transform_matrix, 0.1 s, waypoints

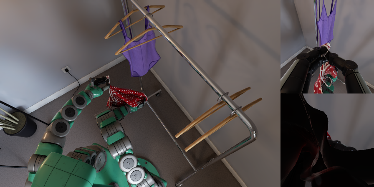R 590 113 844, 87 -37 -34, -38 -92 2, 0, tips 0 -12 146, 12 3 148, -12 5 148. L 451 226 1271, 89 -4 -46, -1 -100 6, 0, tips 0 0 144, 12 -4 147, -12 -1 146. Camera 91 -286 2202, 35 29 -89, 46 -88 -11
right matrix: 0.323 -0.380 0.867 0.590 -0.109 -0.925 -0.365 0.113 0.940 0.023 -0.340 0.844; gripper: 0.000; thumb: 0.000 -0.012 0.146; index: 0.012 0.003 0.148; middle: -0.012 0.005 0.148
left matrix: 0.458 -0.014 0.889 0.451 0.045 -0.998 -0.039 0.226 0.888 0.058 -0.457 1.271; gripper: 0.000; thumb: 0.000 0.000 0.144; index: 0.012 -0.004 0.147; middle: -0.012 -0.001 0.146

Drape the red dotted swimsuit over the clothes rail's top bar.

right matrix: 0.318 -0.379 0.869 0.591 -0.108 -0.925 -0.364 0.113 0.942 0.022 -0.335 0.844; thumb: 0.000 0.016 0.130; index: 0.012 -0.020 0.135; middle: -0.012 -0.019 0.135
left matrix: 0.448 -0.011 0.894 0.452 0.051 -0.998 -0.037 0.226 0.893 0.062 -0.446 1.272; thumb: 0.000 -0.022 0.129; index: 0.012 0.017 0.135; middle: -0.012 0.017 0.136
